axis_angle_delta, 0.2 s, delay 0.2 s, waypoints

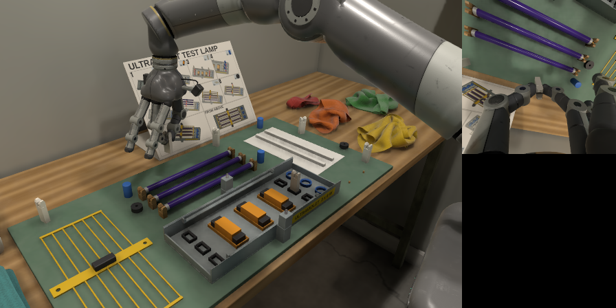R 797 -95 131, -1 8 -100, -13 99 8, 5, tips 0 -15 174, 30 107 170, 0 13 177, -30 106 170. Base. Camera 170 484 565, 51 -70 -50, -81 -59 1

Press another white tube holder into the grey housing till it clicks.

position: -6.4 5.3 1.0; rotation: 0.00 0.03 -1.00 5.7; gripper: 0.0; thumb: 0.0 2.6 -1.4; index: 0.0 -0.7 0.4; middle: 0.0 -4.0 -2.5; ring: 0.0 -1.1 0.6
base: 0.0 0.0 -0.1
